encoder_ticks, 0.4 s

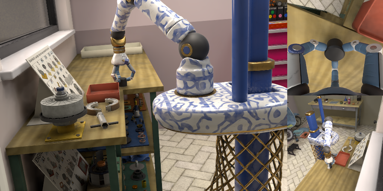R joints 42 45 -25 87 22 52 -64, 338 -448 830, 0 0 -100, 99 -17 0, 41, tips 0 -29 132, 24 13 132, -26 14 132. Torso joints 479. Camera 325 1209 1225, -5 -96 -28, -99 8 -7
2522,2565,1767,3038,2298,2645,1324,41,0,-29,132,24,13,132,-26,14,132,479

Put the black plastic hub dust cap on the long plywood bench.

2522,2569,1769,3040,2300,2638,1323,26,0,-23,129,13,8,126,-16,10,128,479
